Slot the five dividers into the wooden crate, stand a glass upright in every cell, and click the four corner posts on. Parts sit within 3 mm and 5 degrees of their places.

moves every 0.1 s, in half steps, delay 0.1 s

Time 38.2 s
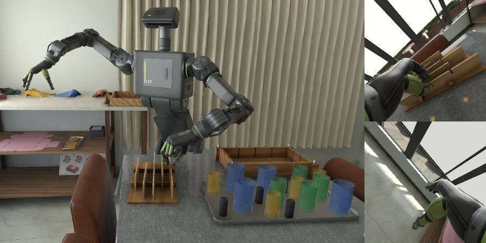C514 R326554614500600500413501451096t515488623i521606624m504606625r487607622l472604602e366489699 L496600498474597498596526507009t515465624i524441626m506441625r490460566l478461559e568561561

L500518500498500499500
L500512500
hold
hold
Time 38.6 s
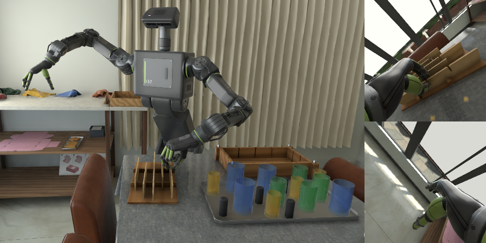C514 R326554614500600500413501451096t515488623i521606624m504606625r487607622l472604602e366489699 L496604497475597498596525507009t515465624i524441626m506441625r490460566l478461559e567562562

hold
Lt501492498i499504499m499504498
hold
Lt501493498i499504499m499504498
Lt501492498i499504499m499504498
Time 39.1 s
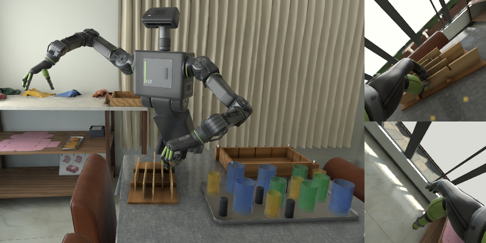C514 R326554614500600500413501451096t515488623i521606624m504606625r487607622l472604602e366489699 L496604497475597498597525507002t516460623i523444625m505443624r490460566l478461559e567562562

Lt501492497
L502498501
Lm500504498
Li499504498
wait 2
L497494501500508488500
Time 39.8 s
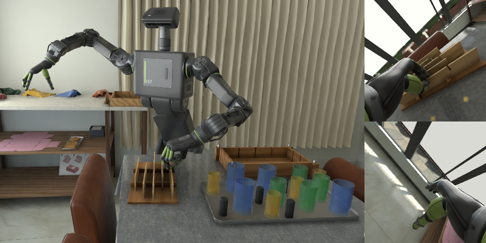C514 R326554614500600500413501451096t515488623i521606624m504606625r487607622l472604602e366489699 L496604497475597498597525507000t515460623i522445625m504444623r490460566l478461559e567562562

L494490501501516477500
L493484500502518468500
L494480501499516464500
L497468501499510476500e483466470
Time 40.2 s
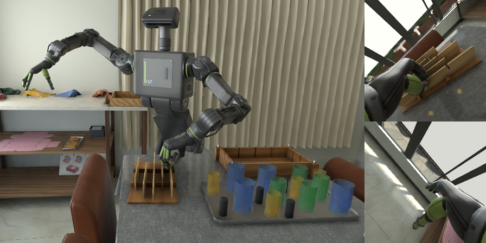C514 R326554614500600500413501451096t515488623i521606624m504606625r487607622l472604602e366489699 L496603498489599500599511498000t516460623i522444625m504445623r490460566l478461559e563559557

L500458500499504490500
L503442502
L508430505500496500500
R502496501 L529424514502478501500
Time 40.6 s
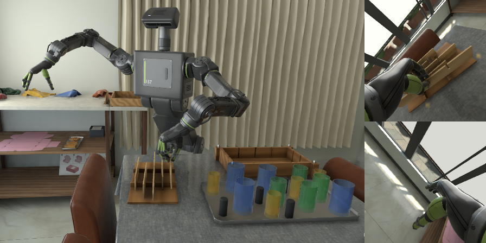C514 R326554614500600501413501451096t515488623i521606624m504606625r487607622l472604602e366489699 L495594497501600500600499493000t516460623i522444625m504446623r490460566l478461559e561553553

L555428528502462501500
L585444542501456503500
L602462551501454503500
L610476554503452502500
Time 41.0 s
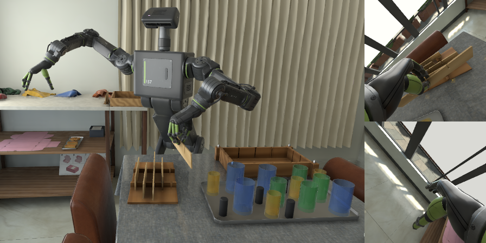C514 R326554614501600501413501451096t515488623i521606624m504606625r487607622l472604602e366489699 L506580503500600500599500517000t516460623i522444625m504445623r490460566l478461559e576547560

L609484556503454502500
L607490555502456501500
L606492554502456501500e559330609
L606494554501456503500e527338603
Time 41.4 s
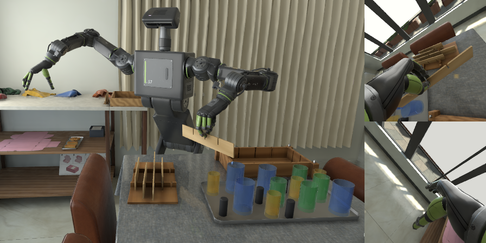C514 R326554614500600500413501451096t515488623i521606624m504606625r487607622l472604602e366489699 L530576515499600501587501549000t516460623i522444625m504445623r490460566l478461559e599526582

L610496554501454503500
L613500553502454501500
L613504553502454501500
L611508552501454503500
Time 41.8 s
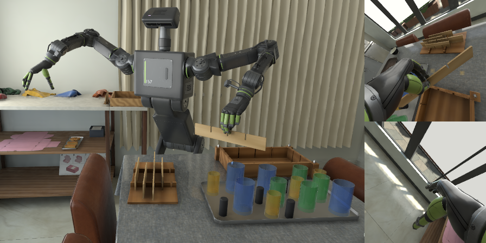C514 R326554614500600500413501451096t515488623i521606624m504606625r487607622l472604602e366489699 L553576527497600501565501576000t516460623i522444625m504445623r490460566l478461559e601496604

L609512553501454503500
L599516549502454501500
L588520544500454500500
R499500497 L572526536500454500500
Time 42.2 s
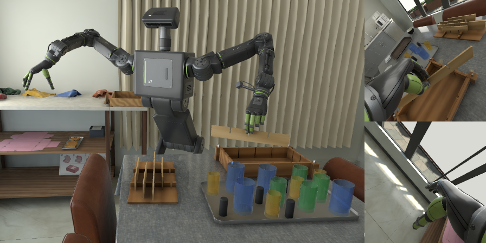C514 R326554614500600500413500451096t515488623i521606624m504606625r487607622l472604602e366489699 L576578538495600499535503594000t516460623i522444625m504445623r490460566l478461559e600489621

L555532526502456501500
L535532515503466499500
L517528506501478498500
L506518502500490500500
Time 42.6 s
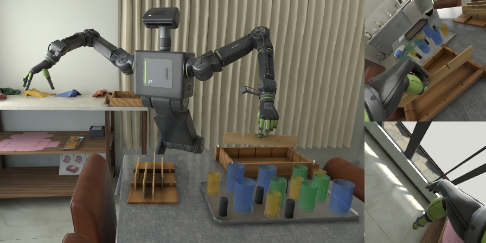C514 R326554614500600500413500451096t515488623i521606624m504606625r487607622l472604602e366489699 L588584545494600498505503600000t516460623i522444625m504445623r490460566l478461559e596482620

hold
L500500500
hold
hold
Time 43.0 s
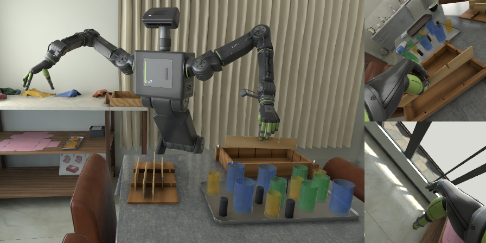C514 R326554614500600500413500451096t515488623i521606624m504606625r487607622l472604602e366489699 L589587545495600497500503600000t516460623i522444625m504445623r490460566l478461559e596481617

hold
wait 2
L498500496
hold
hold
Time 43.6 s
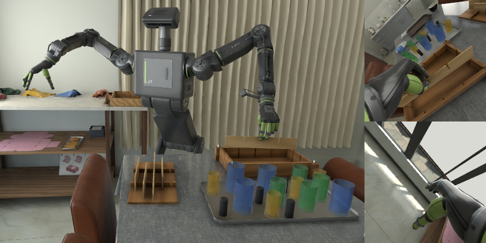C514 R326554614500600500413500451096t515488623i521606624m504606625r487607622l472604602e366489699 L589587545495600497500503600000t516460623i522444625m504445623r490460566l478461559e596481616

hold
L498504499492494497500
L497510501489490495500e490488472
L498510503493492496500e493494477
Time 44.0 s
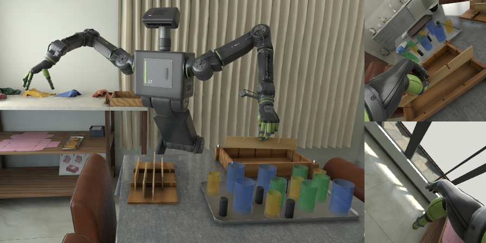C514 R326554614500600500413500451096t515488623i521606624m504606625r487607622l472604602e366489699 L589587545495600495499505600000t516460623i522444625m504445623r490460566l478461559e595480615

L497508501
L500508500499500502500
L501510498
L501506498
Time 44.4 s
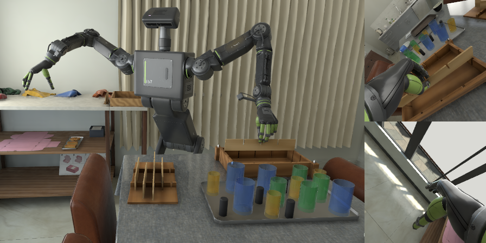C514 R326554614500600500413500451096t515488623i521606624m504606625r487607622l472604602e366489699 L589590545497600491495508600000t516460623i522444625m504445623r490460566l478461559e595480612

L503504499
L501504498499500497500
L497506498500500496500
L496506500
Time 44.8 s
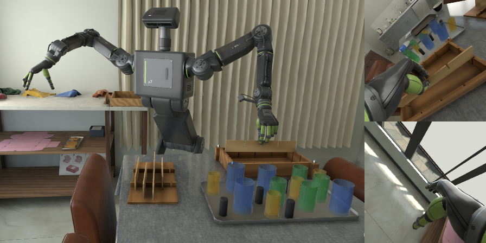C514 R326554614500600500413500451096t515488623i521606624m504606625r487607622l472604602e366489699 L589591545497600491495509599000t516460623i522444625m504445623r490460566l478461559e595481611

L497506498
L498508499
L499508497
L501506498
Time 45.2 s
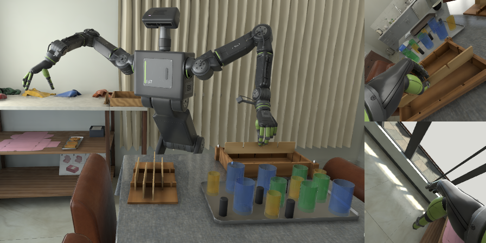C514 R326554614500600500413500451096t515488623i521606624m504606625r487607622l472604602e366489699 L589593545498600491496509600000t516460623i522444625m504445623r490460566l478461559e595481609

hold
L498498499
hold
hold
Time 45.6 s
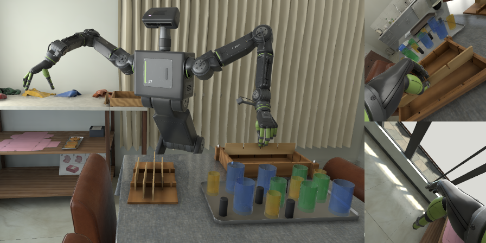C514 R326554614500600500413500451096t515488623i521606624m504606625r487607622l472604602e366489699 L589593545498600491496509600000t516460623i522444625m504445623r490460566l478461559e595482608

hold
L500502500
L500506500498500499500
L498512499
L498518499
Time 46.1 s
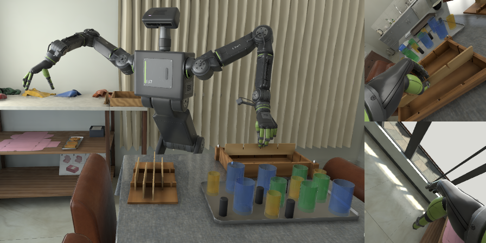C514 R326554614500600500413500451096t515488623i521606624m504606625r487607622l472604602e366489699 L589594545499600491496509599000t516460623i522444625m504445623r490460566l478461559e596482608

L501522498
L500524500
L498524499
L499522497
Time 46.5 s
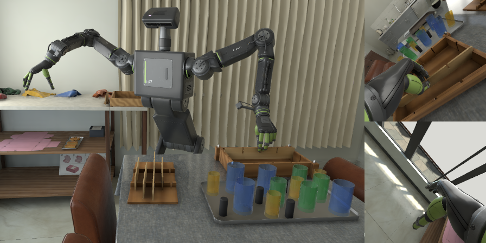C514 R326554614500600500413500451096t515488623i521606624m504606625r487607622l472604602e366489699 L589599546499600491496509599000t516460623i522444625m504445623r490460566l478461559e597486605

L498518499
L498512499
hold
hold
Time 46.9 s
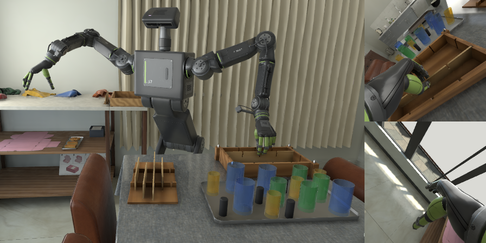C514 R326554614500600500413500451096t515488623i521606624m504606625r487607622l472604602e366489699 L589603545499600491496509599000t516460623i522444625m504446623r490460566l478461559e598489603

hold
Lt501495498i500503499m500502499
Lt500498500i500501500m500501500
Lt500501500i500499500m500499500
Lt500503500i500497500m500497500
Lt500505500i500494500m499495500
L501502498t500519501i500483501m500482502
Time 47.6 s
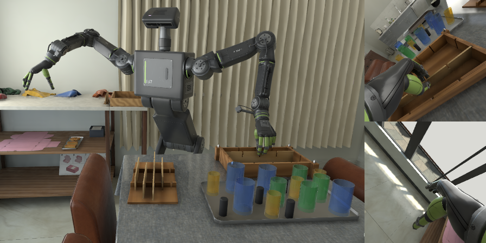C514 R326554614500600500413500451096t515488623i521606624m504606625r487607622l472604602e366489699 L589603545499600491496509599005t516462623i522442625m504443623r490460566l478461559e598489603

Lt500528502i500477501m501476503
Lt499537501i501467501m502463502
L498498499t500531499i501471499m502472501
Lm502480499
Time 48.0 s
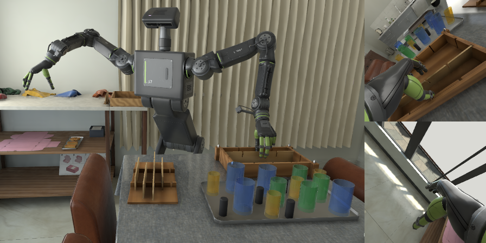C514 R326554614500600500413500451096t515488623i521606624m504606625r487607622l472604602e366489699 L589603545499600490496510599069t515493626i523409627m505409626r490460566l478461559e598489603

Lt500498498i501508499m501510499
Li501512500m501511499
Lt500495499i500511500m500511500
Lt500490500i500511500m500512500
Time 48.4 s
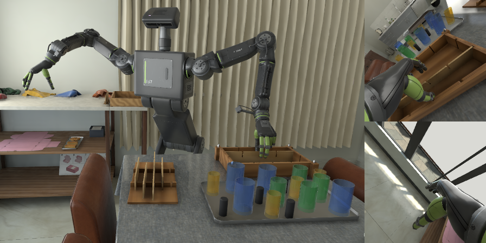C514 R326554614500600500413500451096t515488623i521606624m504606625r487607622l472604602e366489699 L589603545499600491496509599066t515491625i524411625m506410625r490460566l478461559e598489602

Lt500489500i500512500m500512500
Lt500490500i500511500m500512500
Lt500491500i500512500m500512500
Lt500491500i500512500m500512500
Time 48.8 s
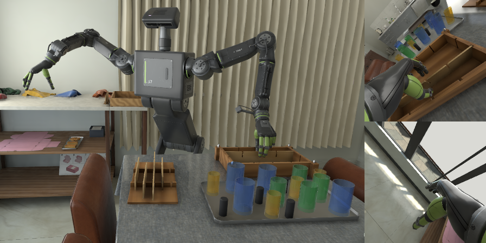C514 R326554614500600500413500451096t515488623i521606624m504606625r487607622l472604602e366489699 L589603546499600491496509599041t515480625i524424626m506425625r490460566l478461559e598489603

Lt500496500i500505500m500504500
Lt500495499i500503499m500503499r500500499l500500499
Lt500497500i500504500m500504500l501500500
Lt500497499i500503499m500502499
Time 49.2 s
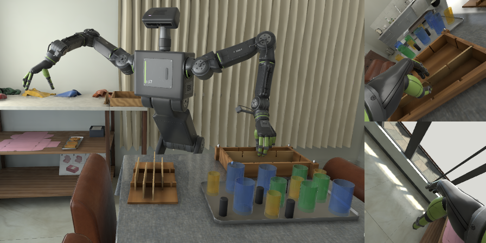C514 R326554614500600500413500451096t515488623i521606624m504606625r487607622l472604602e366489699 L589603545499600491496509599024t515473624i524433625m506433625r490460566l478461559e598489603

Lt500493498i499504499m500503499r500500498l500500498
Lt500499500i500501500m500501500r500500501l500500501
Lt500497500i500502500m500502500r500500499l500500499
Lt500495499i500502500m500503499r500500497l500500498
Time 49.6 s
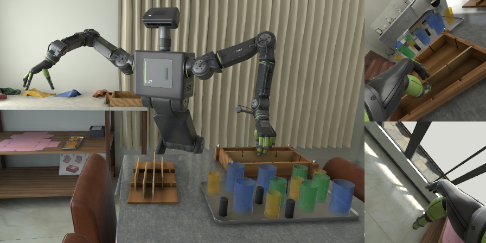C514 R326554614500600500413500451096t515488623i521606624m504606625r487607622l472604602e366489699 L589603545499600491496509599017t515469624i523437625m506437625r490460565l479461559e598489603

Lt500501500i500499500m500500501r500500501l500500501
L501500498t500503501m500499501r500500502l500500502
L501492498
L501476498
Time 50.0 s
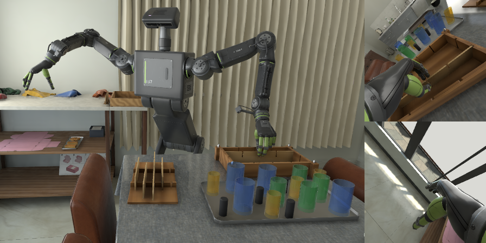C514 R326554614500600500413500451096t515488623i521606624m504606625r487607622l472604602e366489699 L589603545499600491496509599017t515469624i523437625m506437625r490460566l478461559e598489603

L499454497
L498436499503500499500
L498420499506500499500
L498402499506500499500
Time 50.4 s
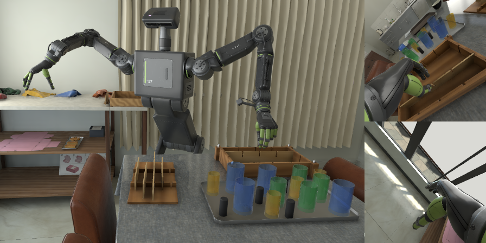C514 R326554614500600500413500451096t515488623i521606624m504606625r487607622l472604602e366489699 L589592545499600492496508600018t515470624i524436625m506437625r490460566l478461560e595482607

L499390497506500499500
L499388497506500499500
L499398497506500499500
L495416497506500502500e481488566
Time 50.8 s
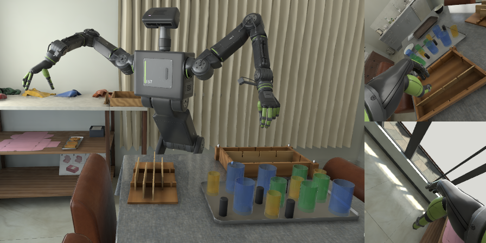C514 R326554614500600500413500451096t515488623i521606624m504606625r487607622l472604602e366489699 L589569545501600496495504600018t515470624i524436625m506437625r490460566l478461560e586468620

L498432496506500502500e506518568
L503446495506500499500e515530557
L505462496504500498500e513524535
L501482498503500499500e507512514
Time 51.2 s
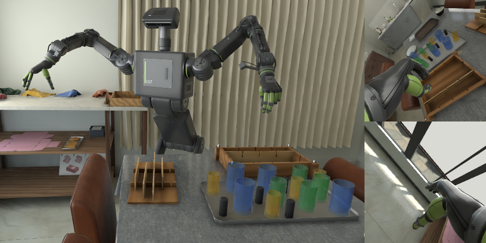C514 R326554614500600500413500451096t515488623i521606624m504606625r487607622l472604602e366489699 L589556545501600499495501600018t515469624i524436625m506437625r490460566l478461560e585469633

Le503504502
hold
hold
L499500497
L498502496
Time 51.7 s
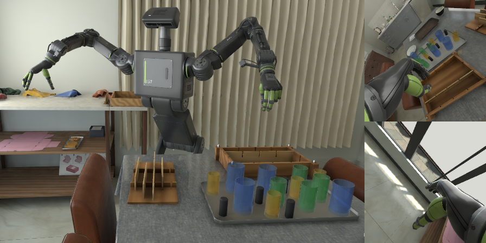C514 R326554614500600500413501451096t515488623i521606624m504606625r487607622l472604602e366489699 L589554545501600500495500600018t515469624i524436625m506437625r490460566l478461560e586471635

L493506493502502501500
L487512491502506504500e518520495
L480516487504508505500e528532494
L476520482503510507500e531538489
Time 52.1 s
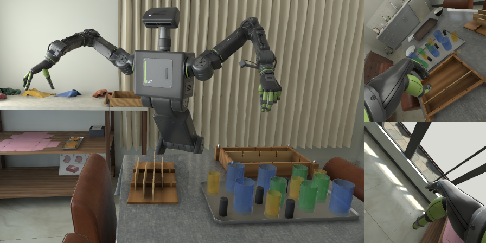C514 R326554614500600500413500451096t515488623i521606624m504606625r487607622l472604602e366489699 L587556544500600501497499600018t515469624i524436625m506437625r490460566l478461560e587472634

L467524477503514507500e534542481
L460526474503516507500e538550474
L453526470503518507500e539556468
L444526464503520507500e539564461
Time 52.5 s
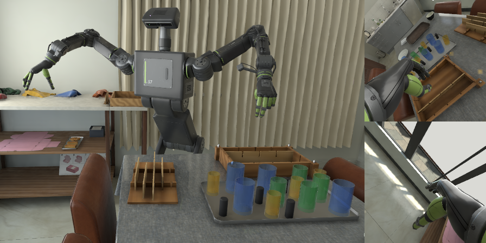C514 R326554614500600500413500451096t515488623i521606624m504606625r487607622l472604602e366489699 L580561540495600504507497600018t515469624i524436625m506437625r490460566l478461560e595481630

L439522458501522506500e537570453
L432516454500524504500e533574445
L427510451497524501500e527576436
L420506447496524500500e519578426
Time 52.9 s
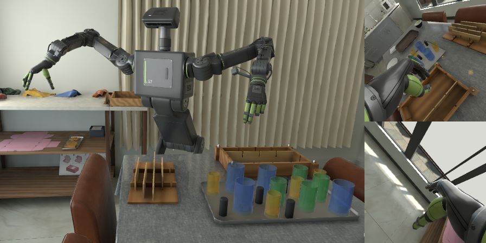C514 R326554614500600500413500451096t515488623i521606624m504606625r487607622l472604602e366489699 L567566532491599506524496597018t515469624i524436625m506437625r490460566l478461560e603496620

L415498443494524498500e510574418
L416496442494522498500e498568411
L415496441496518500500e488560407
L415498441498514499500
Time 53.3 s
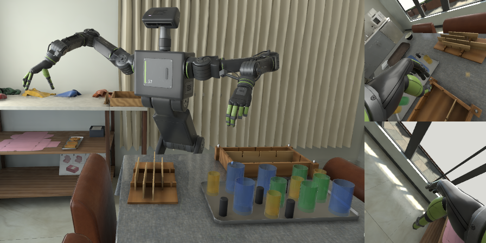C514 R326554614500600500413500451096t515488623i521606624m504606625r487607622l472604602e366489699 L550566520493600504540499591018t515469624i524436625m506437625r490460566l478461560e605512603

L414498442498512499500
L410496447498510499500
L407492452498510499500
L405488458499508497500
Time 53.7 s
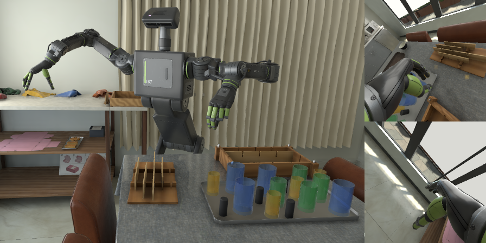C514 R326554614500600500413500451096t515488623i521606624m504606625r487607622l472604602e366489699 L531566508494600504549499587018t515469624i524436625m506437625r490460566l478461560e598523581

L407484464498508496500e437522417
L406480468497506498500e434512425
L409476475497506498500e435514435
L414478483497506498500
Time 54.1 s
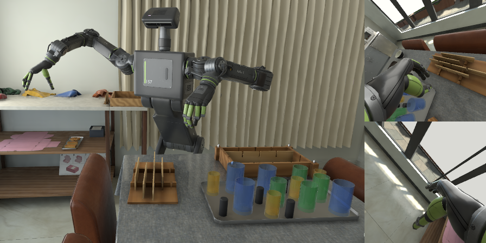C514 R326554614500600500413501451096t515488623i521606624m504606625r487607622l472604602e366489699 L511563499496600504554499584018t515470624i524436625m506437625r490460566l478461560e585529563

L420478487497504498500
L428478490497502498500
L435478494497502498500
L443480499497502498500e452502471
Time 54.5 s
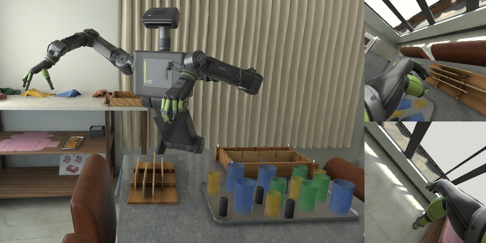C514 R326554614500600501413501451096t515488623i521606624m504606625r487607622l472604602e366489699 L493559495498600502557499582018t515469624i524436625m506437625r490460566l478461560e571530552

L454482501e459506479
L466484502498502499500e468502484
L476488501e474500488
L485494502
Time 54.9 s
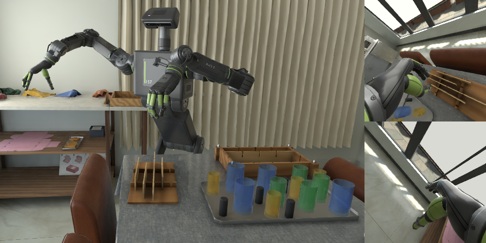C514 R326554614500600500413501451096t515488623i521606624m504606625r487607622l472604602e366489699 L483555495500600500558500581018t515470624i524436625m506437625r490460566l478461560e562531547

L494496501
hold
hold
hold
hold
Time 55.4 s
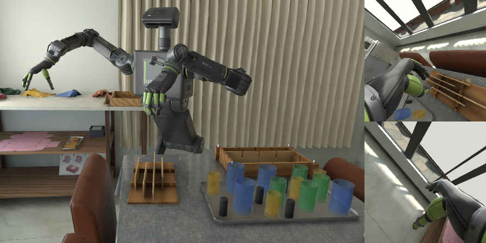C514 R326554614500600500413501451096t515488623i521606624m504606625r487607622l472604602e366489699 L480554495500600500558500581018t515470624i524436625m506437625r490460566l478461560e559531546

L503498502
L505498503
L505496503
hold
L503498502
hold
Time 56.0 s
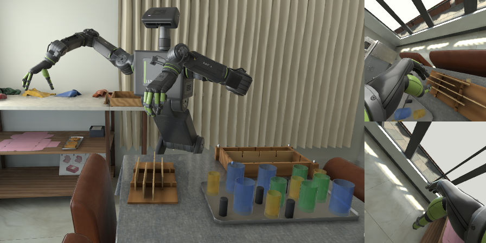C514 R326554614500600500413501451096t515488623i521606624m504606625r487607622l472604602e366489699 L481554495500600500558500581018t515469624i524436625m506437625r490460566l478461560e560531546

L502502501499504502500t500496500i500503500m500504500
L502514501496520502500
L502532501494536506500i500503501
L503550502493542507500t500498499i500499500
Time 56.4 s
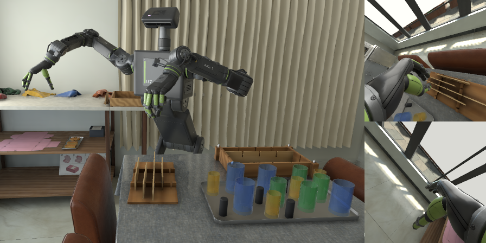C514 R326554614501600500413501451096t515488623i521606624m504606625r487607622l472604602e366489699 L480557495499600498566502575012t515466624i524439625m506440625r490460566l478461560e561532547

L504564500493544507500t500493498i500502499m500503499r500500498l501500498
L504582500495544508500t500498499i500502499m500501499r499500500l501500500
L504592500494544510500t500496499i500504500m500503499r500500498l500500499
L504596500495544511500t500496499i499504500r500500497l500500497
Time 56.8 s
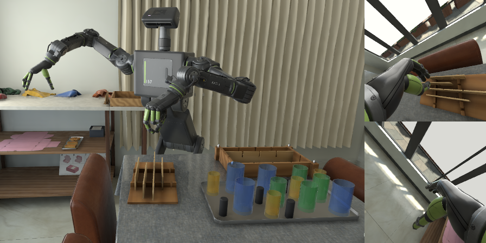C514 R326554614500600500413501451096t515488623i521606624m504606625r487607622l472604602e366489699 L481572495492600496586509550005t515462623i524441625m506443624r490460565l479461559e566539550

L504592500496544509500m500502499l501500497
L504582500496544509500t500505502i500498501m500497501r500500502l500500502
L503566499496540509500l500500503
L502548501497530508500r500500502l500500502
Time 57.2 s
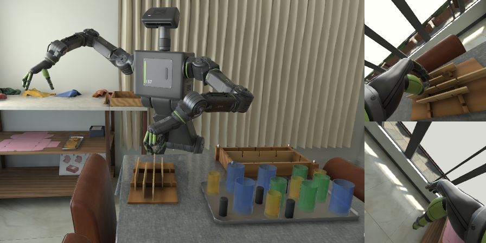C514 R326554614500600500413501451096t515488623i521606624m504606625r487607622l472604602e366489699 L481591495483599497597517520004t515462623i523442625m506443624r490460564l479461558e564549553

L502532501497520505500r500500501l500500501
L503516502499510502500
L502506501
hold
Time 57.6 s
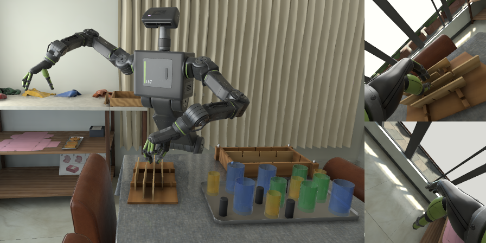C514 R326554614500600500413501451096t515488623i521606624m504606625r487607622l472604602e366489699 L481598495480598498598520507009t515465625i523441626m506441625r490460566l478461559e561554553

hold
hold
L503508499
L503520499
L503524499
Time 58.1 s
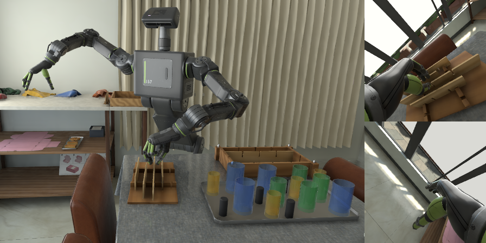C514 R326554614500600500413501451096t515488623i521606624m504606625r487607622l472604602e366489699 L481599495480598498598520507009t515465625i523441626m506441625r490460566l478461560e560554553

L503520499e498502499
L502516501
L502510501
L501504503
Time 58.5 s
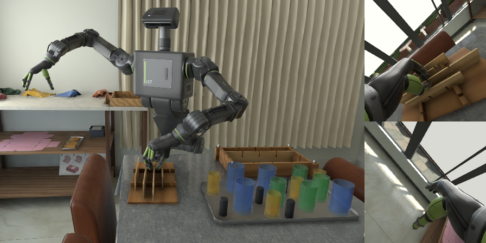C514 R326554614500600500413501451096t515488623i521606624m504606625r487607622l472604602e366489699 L481604495480598498598520507009t515465625i523441626m506441625r490460566l478461560e559555553

hold
hold
hold
Lt501491497i499504498m499504498
